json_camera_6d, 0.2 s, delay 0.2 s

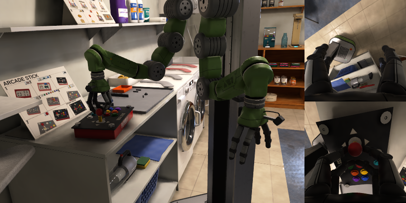R -235 40 1173, 4 95 30, -94 -6 33, 30, tips 18 -23 147, 18 23 147, -18 7 142, -18 -7 142. L 317 155 815, 5 95 29, -79 22 -58, 126, tips 18 74 147, 18 -74 147, -18 -74 147, -18 74 147. Base. Camera 477, -5 -96 -29
{"right": {"position": [-0.235, 0.040, 1.173], "rotation": [-0.336, 0.293, -0.895, -0.941, -0.059, 0.333], "gripper": 0.030, "thumb": [0.018, -0.023, 0.147], "index": [0.018, 0.023, 0.147], "middle": [-0.018, 0.007, 0.142], "ring": [-0.018, -0.007, 0.142]}, "left": {"position": [0.317, 0.155, 0.815], "rotation": [0.616, 0.203, -0.761, -0.786, 0.217, -0.579], "gripper": 0.126, "thumb": [0.018, 0.074, 0.147], "index": [0.018, -0.074, 0.147], "middle": [-0.018, -0.074, 0.147], "ring": [-0.018, 0.074, 0.147]}, "base": [0.000, 0.000, 0.000]}

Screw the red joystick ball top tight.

{"right": {"position": [-0.247, 0.041, 1.174], "rotation": [0.349, 0.254, -0.902, -0.936, 0.142, -0.322], "gripper": 0.040, "thumb": [0.018, -0.029, 0.147], "index": [0.018, 0.029, 0.147], "middle": [-0.018, 0.017, 0.144], "ring": [-0.018, -0.017, 0.144]}, "left": {"position": [0.317, 0.155, 0.815], "rotation": [0.616, 0.204, -0.761, -0.786, 0.216, -0.579], "gripper": 0.126, "thumb": [0.018, 0.074, 0.147], "index": [0.018, -0.074, 0.147], "middle": [-0.018, -0.074, 0.147], "ring": [-0.018, 0.074, 0.147]}, "base": [0.000, 0.000, 0.000]}
